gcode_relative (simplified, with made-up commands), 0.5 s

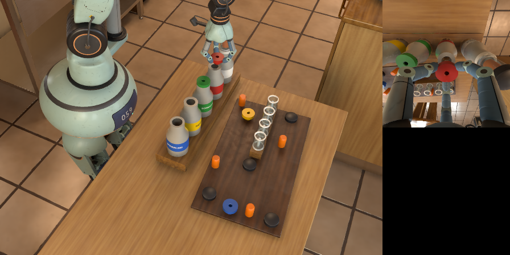R 325 240 216, 0 0 -100, 50 87 0, 38, tips 0 -26 145, 24 14 145, -23 14 145. Base. Camera 725 -801 1145, -28 59 -76, 90 44 1

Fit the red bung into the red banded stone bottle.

G91 G1 X-6.9 Y-0.3 Z-17.8 A0.0 B0.0 C2.0 S22.9
